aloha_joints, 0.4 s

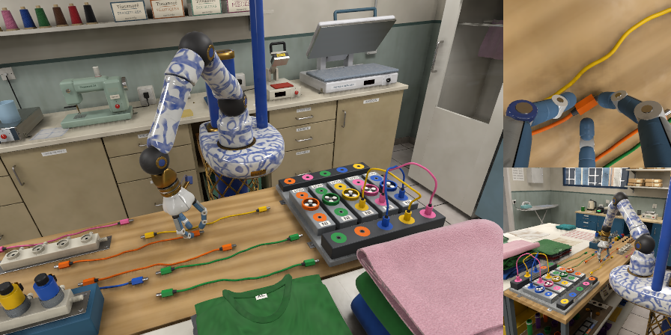R joints 29 43 -12 101 25 49 -88, 432 -235 29, 0 24 -97, 87 49 12, 30, tips 0 -23 147, 20 12 147, -20 11 147. Torso joints 585. Base. Camera 1164 -226 612, -85 22 -48, 28 96 -7
[0.511, 0.747, -0.210, 1.763, 0.444, 0.855, -1.532, 0.21, 0.000, -0.023, 0.147, 0.020, 0.012, 0.147, -0.020, 0.011, 0.147, 0.585, 0.000, 0.000, 0.000]

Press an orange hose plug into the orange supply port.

[0.514, 0.779, -0.200, 1.750, 0.449, 0.836, -1.539, 0.17, 0.000, -0.019, 0.147, 0.016, 0.009, 0.147, -0.017, 0.010, 0.147, 0.585, 0.000, 0.000, 0.000]
